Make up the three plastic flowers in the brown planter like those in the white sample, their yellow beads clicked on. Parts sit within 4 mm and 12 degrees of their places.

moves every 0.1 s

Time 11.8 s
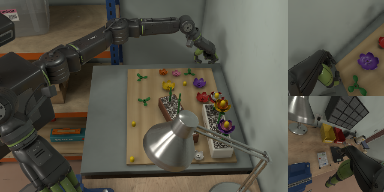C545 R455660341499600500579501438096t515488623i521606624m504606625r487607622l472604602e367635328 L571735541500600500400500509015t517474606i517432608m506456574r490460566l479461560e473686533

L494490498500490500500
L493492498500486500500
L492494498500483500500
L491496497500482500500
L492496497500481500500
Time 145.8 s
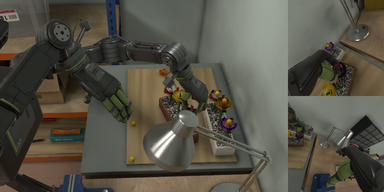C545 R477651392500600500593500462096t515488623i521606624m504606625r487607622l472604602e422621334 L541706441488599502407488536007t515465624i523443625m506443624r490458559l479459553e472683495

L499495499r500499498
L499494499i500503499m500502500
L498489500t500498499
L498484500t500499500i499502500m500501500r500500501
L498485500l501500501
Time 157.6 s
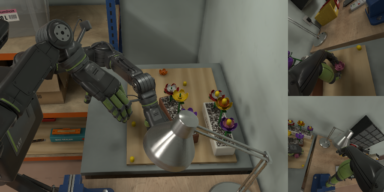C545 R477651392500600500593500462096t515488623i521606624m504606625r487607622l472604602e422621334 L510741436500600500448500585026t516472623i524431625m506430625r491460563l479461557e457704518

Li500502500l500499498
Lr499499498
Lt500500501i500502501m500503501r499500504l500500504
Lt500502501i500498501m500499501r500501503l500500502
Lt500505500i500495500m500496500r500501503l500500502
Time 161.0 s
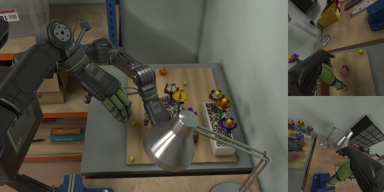C545 R477651392500600500593500462096t515488623i521606624m504606625r487607622l472604602e422621334 L510732436500600500448500585071t515512623i515395624m506457574r490460566l478460559e458700518

L499500500499496499500t500496501i500504501
L498500500500493500500t500491502i500504501m500500499r500499499l501500499
L497500500500491500500t500496501i500504501m500499500r500499500l501501500
L497500500500490500500t500497501i500505501m500500499
L497500500500491500500t500497501i500506501m500500497r500500498l500500498
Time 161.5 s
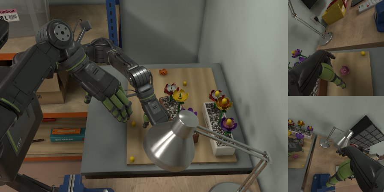C545 R477651392500600500593500462096t515488623i521606624m504606625r487607622l472604602e422621334 L510732436500600499437501578061t515505625i515402626m506456574r490459566l479461559e457700519

L498500500500494500500t500498500i500502500m500500501r500501500l500500501
L498500500500496500500r500500501l500500501
Lt500500499i500499499m500500502r500500501
Li500502500
Lt500496501i500506501m500500497r500500497l500500498
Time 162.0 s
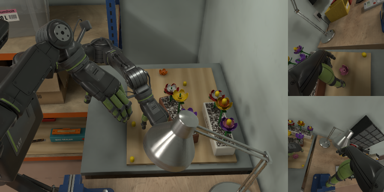C545 R477651392500600500593500462096t515488623i521606624m504606625r487607622l472604602e422621334 L509733437500600499432501573057t515503625i515405625m506456574r490460566l479461560e457700519

Lt500492500i500510500m500501500r499500500l501500500
Lt500490499i500510499m500500501r500500501l500500501
Lt500493499i500508499l500500501
Lt500491500
Lt500496500i500504500
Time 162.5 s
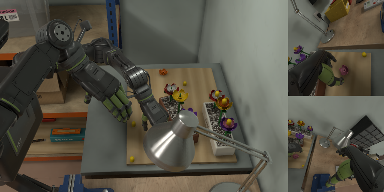C545 R477651392500600500593500462096t515488623i521606624m504606625r487607622l472604602e422621334 L509733437500600499432501573040t515492624i515417625m506456574r490460566l478461560e457700519

Lt500497500
Lt500498500
Lt500499500i500503500m500500499
Lt500495500i500506500m500500497r500500497l501500498
Lt500498500i500502500m500500499r500500499l501500500
Li500498500m500500501r500500501
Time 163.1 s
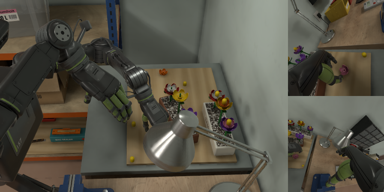C545 R477651392500600500593500462096t515488623i521606624m504606625r487607622l472604602e422621334 L509733437500600499432501573029t515485625i515424625m506456573r490460565l479461559e457700519

Lt500501500l500500501
hold
hold
L499504499
L499509499
L499514499
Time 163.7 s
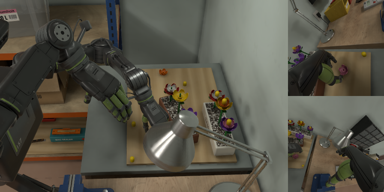C545 R477651392500600500593500462096t515488623i521606624m504606625r487607622l472604602e422621334 L509735436500600499432501573032t515486625i515421625m506456574r490460566l479461560e457701519

L499516500
L499513500
L499508500
hold
hold
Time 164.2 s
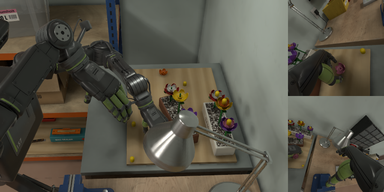C545 R477651392500600500593500462096t515488623i521606624m504606625r487607622l472604602e422621334 L509741437500600499432501573032t515486625i515421625m506456574r490460566l479461560e456704519

Lt500493500i500506500
Lt500487500i500512500
L499499499t500488500i500512500
Lt500488500i500512500
Lt500497500i500504500
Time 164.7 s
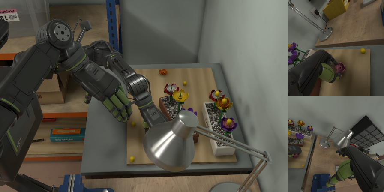C545 R477651392500600500593500462096t515488623i521606624m504606625r487607622l472604602e422621334 L509741437500600499432501573014t515474625i515433626m506456574r490460566l479461560e456704519

Lt500496498i500503498m500500498r500500498l500500499
Lt501496498i501503498m500500497r500500497l500500497
Lt501492498i501506499m500500497r500500497l501500497
Li500505500m500500497r500500497
Lt500496500i500504500m500500497r500500497l500499498
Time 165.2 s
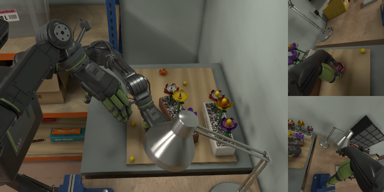C545 R477651392500600500593500462096t515488623i521606624m504606625r487607622l472604602e422621334 L509741437500600499432501573009t515470624i516436625m506456571r490460563l479461557e456704519

Lm500500497r500499498
L499499499501500500500t500496499i501505498r500499498l500499498
L499497499t500494499i501506499m500500498
L499495500t500495499i500504499
L499491500t500497500
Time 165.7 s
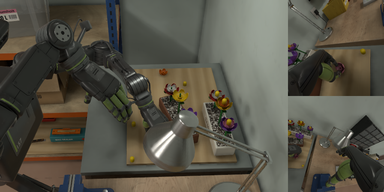C545 R477651392500600500593500462096t515488623i521606624m504606625r487607622l472604602e422621334 L509740436500600500432500573006t515468624i516439625m506456567r490459560l479460554e456703519

L499489500m500500501
L499489499t500499500i500501500
L498490499i500501500
L499493499t500499500i500501501m500500507r500501506l500501505
Lt500498500i500501500m500500506r500501505
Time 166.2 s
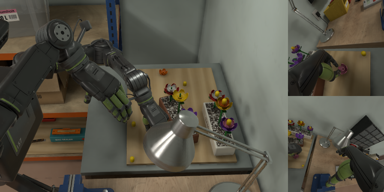C545 R477651392500600500593500462096t515488623i521606624m504606625r487607622l472604602e422621334 L509735437500600500432500573002t515466624i516441625m506456569r490460562l479460555e457702519

Lt500501501i500499501r500500504
Lt499500500i500501500m500500501
Lt500503500i500497500m500500501
Lt500511500i499490500
Lt500518501i499482501
Lt500517500i499483500
